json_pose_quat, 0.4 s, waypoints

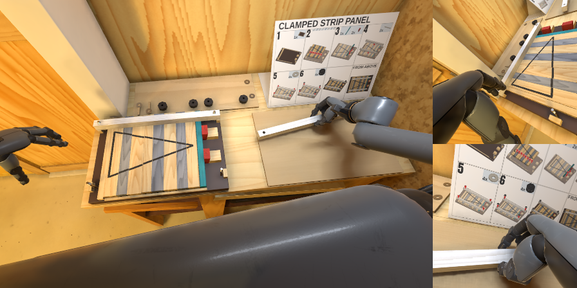R 446 -452 52, 6 31 -95, 91 -40 -8, 5, tips 11 31 123, 25 62 124, 6 44 70, -13 40 62. L 401 377 191, 1 0 -100, -78 62 -1, 96, tips 17 13 122, 29 -106 123, 6 -107 125, -18 -107 121. Base. Head -12 63. Camera 112 -14 678, 44 -9 -89, -21 -98 0
{"right": {"position": [0.446, -0.452, 0.052], "rotation": [0.116, -0.831, -0.534, -0.108], "gripper": 0.005, "thumb": [0.011, 0.031, 0.123], "index": [0.025, 0.062, 0.124], "middle": [0.006, 0.044, 0.070], "ring": [-0.013, 0.040, 0.062]}, "left": {"position": [0.401, 0.377, 0.191], "rotation": [0.004, -0.436, 0.900, -0.002], "gripper": 0.096, "thumb": [0.017, 0.013, 0.122], "index": [0.029, -0.106, 0.123], "middle": [0.006, -0.107, 0.125], "ring": [-0.018, -0.107, 0.121]}, "base": [0.000, 0.000, 0.000], "head": [-0.209, 1.102]}

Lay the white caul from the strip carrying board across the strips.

{"right": {"position": [0.430, -0.367, 0.098], "rotation": [0.116, -0.830, -0.534, -0.108], "gripper": 0.000, "thumb": [0.021, 0.061, 0.111], "index": [0.023, 0.033, 0.111], "middle": [0.006, 0.044, 0.067], "ring": [-0.013, 0.041, 0.058]}, "left": {"position": [0.400, 0.378, 0.191]}, "head": [-0.211, 1.099]}
